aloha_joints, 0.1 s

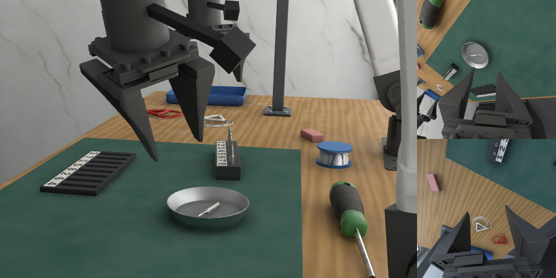R joints -3 21 83 81 91 44, 378 -287 110, -7 -1 -100, 72 69 -6, 75. L joints 29 10 97 65 73 -11, 311 117 108, -1 -32 -95, 65 72 -25, 48. Camera 144 566 238, 27 -93 -26, -96 -29 1
[0.499, 0.167, 1.696, 1.133, 1.280, -0.191, 0.64, -0.047, 0.362, 1.445, 1.406, 1.584, 0.765, 1.00]

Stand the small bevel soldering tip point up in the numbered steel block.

[0.517, 0.163, 1.714, 1.091, 1.232, -0.293, 0.59, -0.140, 0.362, 1.445, 1.406, 1.584, 0.771, 1.00]
